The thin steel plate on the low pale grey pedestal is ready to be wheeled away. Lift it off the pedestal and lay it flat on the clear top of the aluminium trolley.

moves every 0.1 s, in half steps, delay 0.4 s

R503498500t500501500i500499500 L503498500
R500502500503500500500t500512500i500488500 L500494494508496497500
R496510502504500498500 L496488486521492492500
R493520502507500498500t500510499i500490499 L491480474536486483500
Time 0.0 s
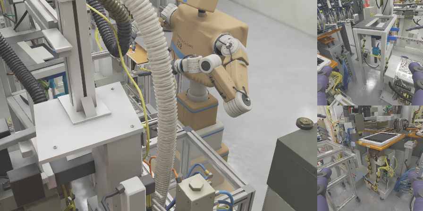C534 R445718720472521406406511531126t500426646i500574647e514717809 L487695615418532547551502586126t500575646i500426647e579705557

R489528501510500498500t500507499i500490499 L486474464549480477500
R486534501513502498500t500506500i500489500 L484468454561476473500
R485540502515502498500t500506500i500488500 L482462445572472470500
R483544504518502497500t500506500i500488500 L483460437577470466500
R483544504520502496500t500507500i500488500 L486462437576470468500
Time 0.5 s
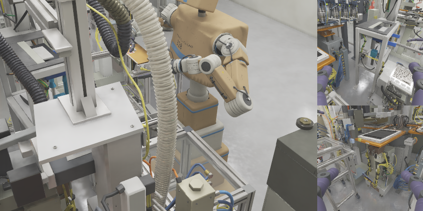C534 R444722720472525407406511531106t500438646i500561647e512716809 L486692610417531547543480588126t500575646i500426647e579704557

R486544504520502496500t500508500i500488500 L489464437576470471500
R486546504520502499500t500508500i500488500 L491464434579468471500
R488546505520502499500t500508500i500488500 L494466434579468471500
R488544505521504497500t500508500i500488500 L496470435578470472500e493496499
R489544506521504497500t500508500i500488500 L497470434579470473500e490494499
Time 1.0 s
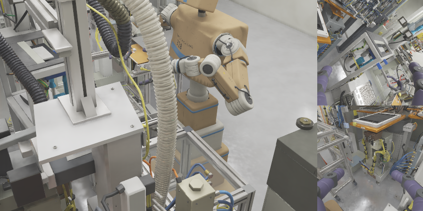C534 R439735720472540413406509534078t500449646i500543647e506714810 L480682594413524544506419558126t500575646i500426647e580702556

R491544508520502499500t500511500i500488500 L500474433579470473500e494490498
R491542508520502499500t500512500i500495500 L504478435579470473500
R491542508521504497500t500512500i500495500 L507478434581470475500e511480494
R492542509521504497500t500512500i500497500 L510482434579470476500e514480493
R495542509521502500500t500501500 L513484434579470476500e517476493
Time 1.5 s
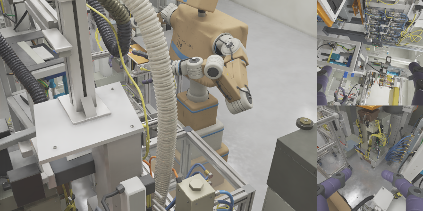C534 R435749722471556422407504537047t500462646i500525647e498711810 L478674575408519534474405483126t500575646i500426647e579700555

R495542512521502500500t500506498i500487496 L514486435581470478500e514474493
R495540514521504500500t500505500i500499500 L516488437582470479500e515474495
R495540514521504500500t500508498i500492497 L517492438582468479500e517476496
R497538513520502499500t500502501i500505502 L517496441581468480500e512474495
R497538513520502499500 L520496443580468482500e508476497
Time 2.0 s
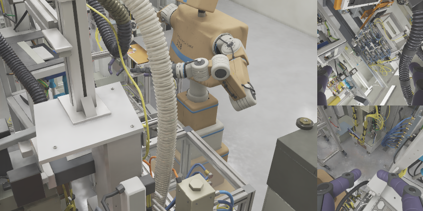C534 R432762724471570435408498540027t500476646i500519647e491708809 L480670557404519522471452417126t500575646i500426647e582695554

R495536514521504500500 L522498445581468483500e511472496
R497536516521504500500 L521500449580468485500e514468496
R497536516518504500500i500501500 L525502450581468483500e511468499
R495534517520504502500 L527504451581466483500e511464499
R495534517521502500500 L527506454581466483500e507462498
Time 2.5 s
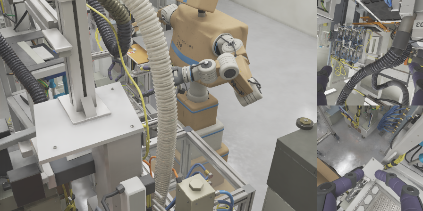C534 R430774728470582451409491541019t500481646i500516646e485709806 L484669539404524511497530405126t500575646i500426647e586688552

R495532517521502500500 L528506458580466485500e504464501
R494530519520504502500 L530508463581464486500e506466502
R493530520520504502500 L533508465581462486500e505464504
R493530520521504503500 L535510469578464486500e497466503
R490526521521502503500 L535510472578464486500e492464503
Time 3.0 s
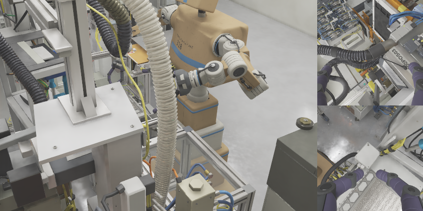C534 R428784733469589468410483541020t500481646i500518647e481714801 L491671525406534504529585456126t500575646i500426647e589678552

R489524519521502503500 L536510473580462485500e495460506
R486522522520504504500 L538510478578460486500e490458505
R484520521520504504500 L540512482577460485500e486460507
R482516521520502504500 L542512486577458485500e481456507
R476512521520502504500 L542512489577458485500e481454510
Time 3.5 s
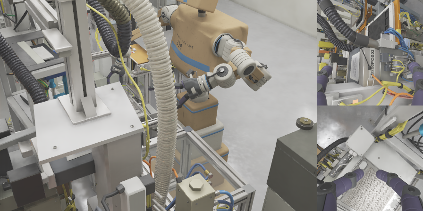C534 R426793738466593487412474539020t500481646i500518647e478719795 L500675515410544502542583538126t500575646i500426647e590669553

R476508521519502503500 L539510492571460485500e484456512
R476504519517502505500 L538508493564462487500e484460512
R480502514514502505500 L531508498552470489500e479474508
R482500511510502504500 L524506500539476492500e482482505
R489498509506500502500 L516504500524486494500e489490504
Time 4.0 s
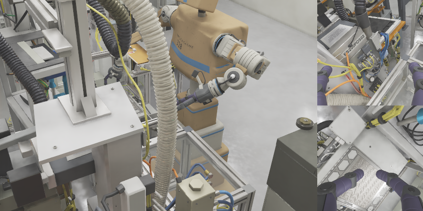C534 R420798744463593505414464535020t500481646i500518647e476723788 L511679510415553505522526594126t500575646i500426647e588658555

L507500504508494497500e493496502
L503498505501498498500e494500500
R502498501 L502498504e494500500
Le496498502
hold
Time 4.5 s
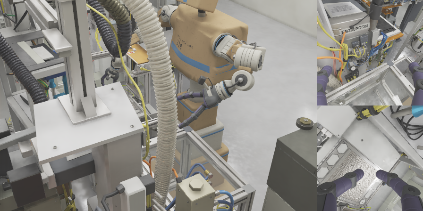C534 R415798747461591515415458532020t500481646i500518647e473724784 L517681509418557508501488599126t500575646i500426647e585651557

hold
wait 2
R503496503 L502494507
L503494508
hold
R500498503
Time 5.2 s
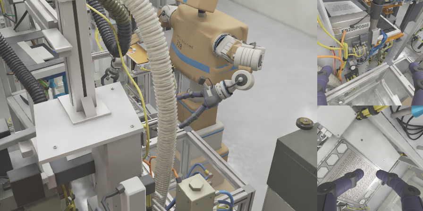C534 R415798747461591515415458532020t500481646i500518647e473725784 L517681509418557508501488599126t500575646i500426647e584651557

hold
hold
R502502501 L502502504
R502512501e504520495 L502512504e500514500
R502524501e508540494 L500522503e497524500
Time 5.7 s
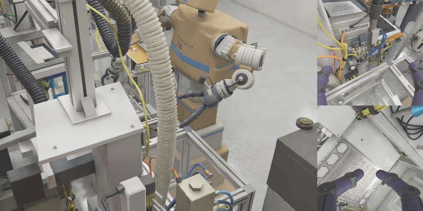C534 R415798748461591515415458532020t500481646i500518647e473725784 L517680510418557507501488599126t500575646i500426647e585651557

R502534501e509550492 L499530504e497534500
R500542503e511554494 L500540506e503544497
R502550504e512556495 L502550504e510554495
R502548501e510554495 L503548503e507552495
R502542501e507552495 L503542503e501546498
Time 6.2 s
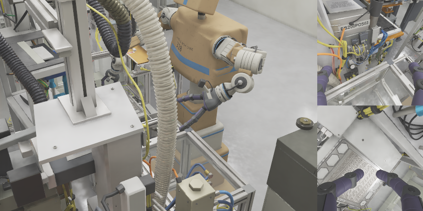C534 R415802748461591515415458532020t500481646i500518647e474729784 L517685509418557508501488599126t500575646i500426647e586654557

R502540501e505552494 L500540506e501544498
R502542501e505554494 L500542506e501546498
R502540501e505552494 L502538504500500500500e498542499
R502540501e505552494 L500538503e498542499
R502546501e507554492 L500544503e503548497
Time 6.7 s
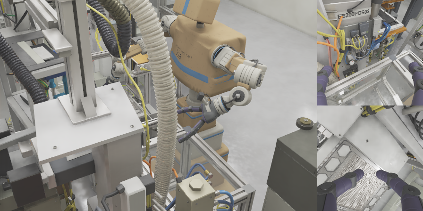C534 R415816748461591515415458532020t500481646i500518647e477743783 L517698510418557508501488599126t500575646i500426647e587668556

R500542503e507552492 L502542504e503546497
R500540503e505550494 L502538504e500544497
R502540501e505552494 L502538504e498542499
R502542501500500500500e507552492 L502540504e500546497
R502542501e508552491 L502540504e501546498
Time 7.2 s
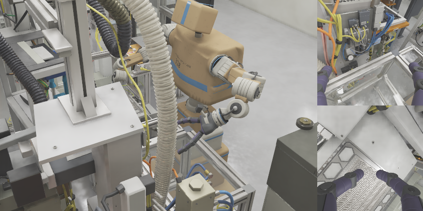C534 R416828748461591515415458532020t500481646i500518647e479758782 L517711510418557508501488599126t500575646i500426647e589681555

R502536501e508552491 L502536504e498542499
R500534500e509552492 L500534503e498540499
R500536503e512554489 L500534503e500540497
R500532503e515558486 L502530504e496536499
R500522500e517556480 L503520503e492526501
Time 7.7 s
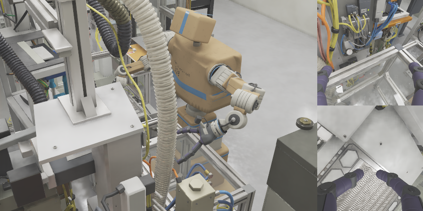C534 R416840748461591515415458532020t500481646i500518647e482772781 L517722510418557508501488599126t500575646i500426647e590694555

Re516536482 L502506504e494512500
hold
hold
hold
hold
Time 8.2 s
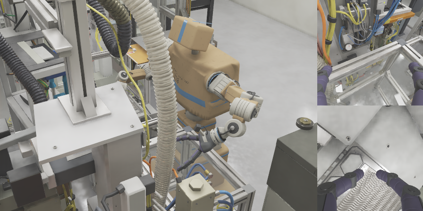C534 R415848748461591515415458532020t500481646i500518647e486787777 L517730510418557508501488599126t500575646i500426647e590703554

R502500501
R501508498500498500500
R504516495500496500500
R505518494500494500500
R505520494499494502500
R504522498499496502500
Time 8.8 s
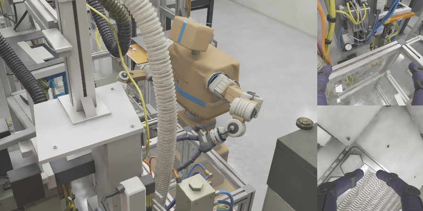C534 R415848748461591515415458532020t500481646i500518647e487789776 L517730510418557508501488599126t500575646i500426647e590704554

R502522501
R500516503
R502508501
R506504505
R511502512
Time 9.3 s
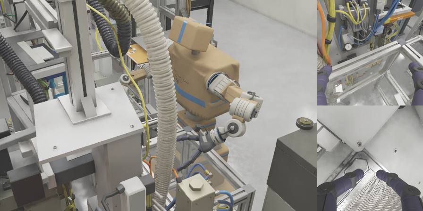C534 R416853746460591514414458528020t500481646i500518647e486786780 L517730510418557508501488599126t500575646i500426647e590704554

R524500521
R539500526t500497501
R555500522
R573500514t500496502
R581500496
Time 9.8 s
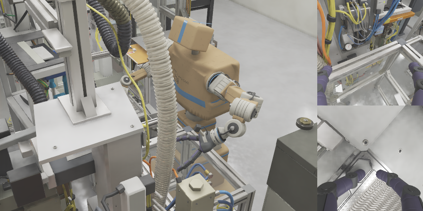C534 R417856747460591513414458528018t500484645i500518647e486785782 L517730510418557508501488599126t500575646i500426647e590704554

R578502483t500496502
R577502488t500495501
R581502499 L500496503
R574502522t500493502e478446547
R567502542e461428551
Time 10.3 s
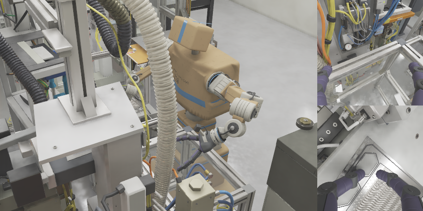C534 R433856750460591513414457528018t500484646i500518647e495782791 L517730510418557508501488599126t500575646i500426647e590704554

R555502559t500494502
R549502569t500494502
R537502564
R528502553t500493502
R518502543
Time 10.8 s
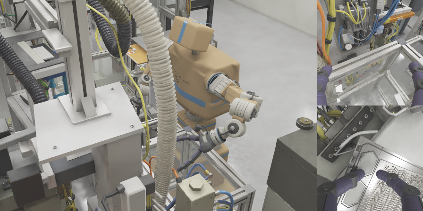C534 R452856752459590513414457528019t500483646i500518647e493770802 L517730510418557508501488599126t500575646i500426647e589703555

R512502532
R510504525
R508504515
R505504510
hold
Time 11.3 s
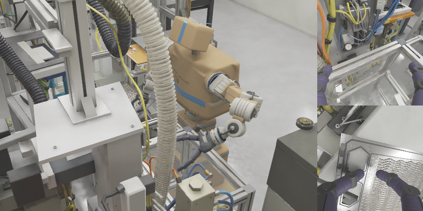C534 R461856767460591513414458529020t500482646i500518647e489756809 L517730510418557508501488599126t500575646i500426647e589703555

hold
R502494501
R501486496
R503478487502500507500
R509472484502500515500t500503499
R519472490505502518500t500505499e588588479
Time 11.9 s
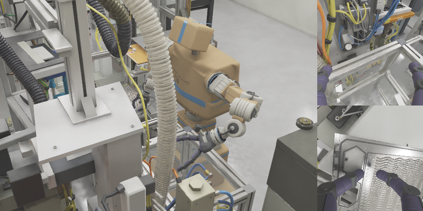C534 R462856770460591513414458529020t500482646i500518647e489755809 L517730510418557508501488599126t500575646i500426647e589703555

R540482497508504521500t500505499e643606458
R562494509513508525500e690592443
R572504521518510529500t500501499e686554439
R579512522518508529500e656522440
R574516519515506532500e625506442
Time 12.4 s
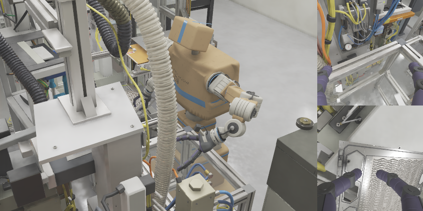C534 R464850766453587514417451528023t500479647i500518647e497763808 L517730510418557508501488599126t500575646i500426647e589703555

R566518518514506533500e606500439
R554518521512508532500e584504435
R540518521513506530500e559512432
R523520523513506530500e541522429
R509524524512506529500e524532420
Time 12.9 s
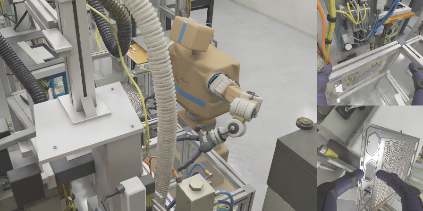C534 R482851770435571527433430526020t500481646i500518647e539775794 L517730510418557508501488599126t500575646i500426647e589703555

R500526521510506525500e511534424
R497524519508506521500e501534429
R486516519505504512500e496522456
R469508521e492508491
R458504524e492502509
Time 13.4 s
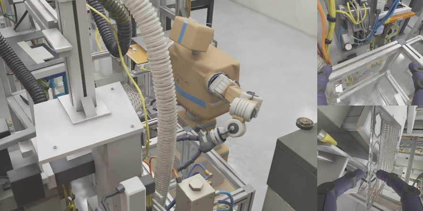C534 R490856776420546539458411519020t500481646i500518647e554780775 L517730510418557508501488599126t500575646i500426647e589703555

R454502526e491502513
R458500524e490502515
R467498519
R477498514
R484498510
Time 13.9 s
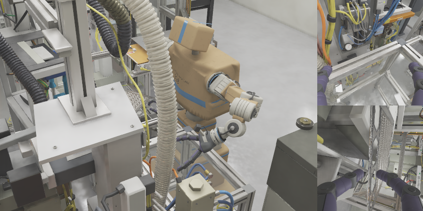C534 R484860781417536543468407516020t500481646i500518647e553785766 L517730510418557508501488599126t500575646i500426647e589703555

R490498505
hold
hold
Rt500502500i500497500
Rt500504500i500495500
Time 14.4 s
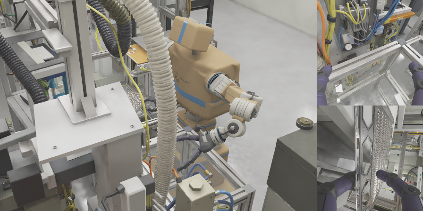C534 R475860785417536543468407516020t500481646i500518647e550786769 L517730510418557508501488599126t500575646i500426647e589703555

Rt500504500i500495500
Rt500504500i500495500
Rt500504500i500495500
Rt500504500i500495500
Rt500505500i500495500
Rt500499500i500494500
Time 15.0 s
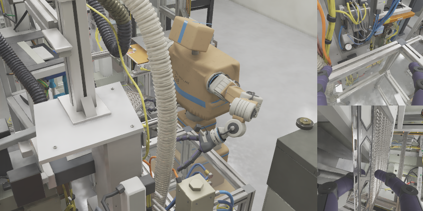C534 R475860786417536543468407516013t500485646i500514647e550786770 L517730510418557508501488599126t500575646i500426647e589703555

Rt500503499i500495498
R500492503502500504500t500511494i500484491
R500482503503500508500t500520489i500475483
R499466502507500514500t500523487i500472481
R496452502510500519500t500522488
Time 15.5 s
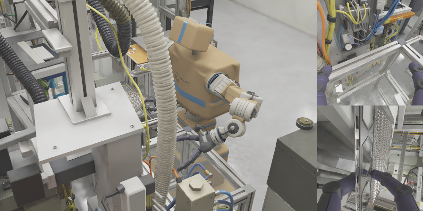C534 R475860786417536543468407516002t500489646i500507647e550786770 L517730510418557508501488599126t500575646i500426647e589703555

R493438505513500525500i500473483e514498478
R491428508516500530500t500521489e519498466
R488422511516500533500e516500463
R485420511518500534500e506506468
R486420509517500536500t500519490i500471480e501508472
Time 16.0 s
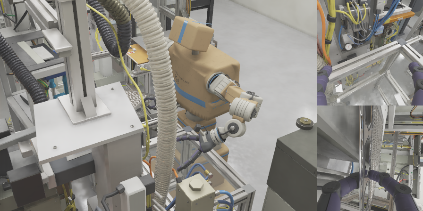C534 R474853786414526544477403511000t500491645i500503644e551786768 L517730510418557508501488599126t500575646i500426647e589703555

R489420504517498536500e498506475
R495418493516494533500e503502479
R503416481516490533500t500517491e506498484
R507424477513488530500
R507440480510490525500
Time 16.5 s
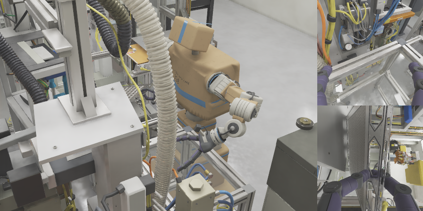C534 R471831788411493546506400497000t500493644i500506646e554786760 L517730510418557508501488599126t500575646i500426647e589703555

R506462487507494517500
R502484494
hold
hold
R506490505502494501500t500516492i500468478
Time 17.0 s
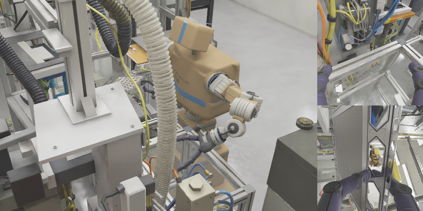C534 R471811783414465536533406486000t500493644i500506646e556785757 L517730510418557508501488599126t500575646i500426647e589703555

R515480508500486500500
R523468504498478499500
R528462495500472497500
R529460473500468494500
R527460451501464493500
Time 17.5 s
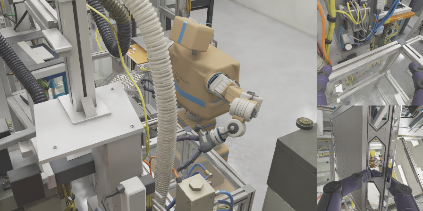C534 R472808782414462533535408486000t500493644i500506646e557784758 L517730510418557508501488599126t500575646i500426647e589703555

R517466432501464493500
R507472416501464490500
R499478406499464486500
R495480403496464483500
R492482408495466482500
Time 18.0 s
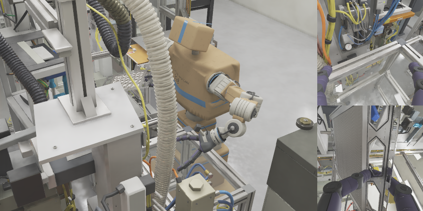C534 R479799776406468510532405496000t500493644i500506646e566769773 L517730510418557508501488599126t500575646i500426647e589703555

R493484414493468483500
R493484422490466484500t500515493i500468477e436496561
R495484429489464485500e416502565
R494482434489464488500e406508559
R493482438492464493500e403514548
